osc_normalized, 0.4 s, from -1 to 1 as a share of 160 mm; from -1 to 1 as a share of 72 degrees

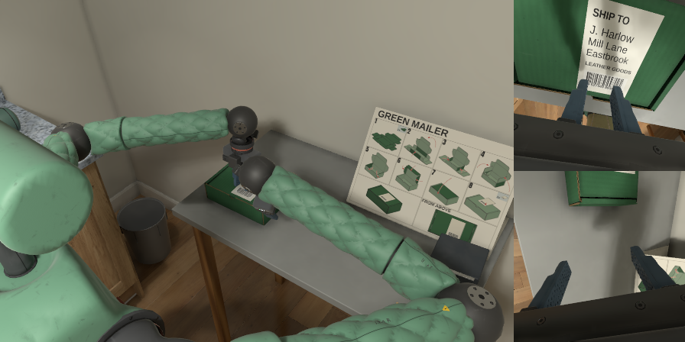R 678 33 160, 52 15 -84, 82 20 54, 80. L 733 212 94, -14 0 -99, 2 -100 0, 31. Base. Camera -44 -540 1007, 58 52 -63, 62 -78 -7

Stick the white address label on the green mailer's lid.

[-0.004, -0.001, 0.003, 0.000, 0.000, 0.000, -0.45, -0.020, 0.469, 0.279, 0.000, -0.002, 0.000, -0.30, 0.000, 0.000, 0.000]
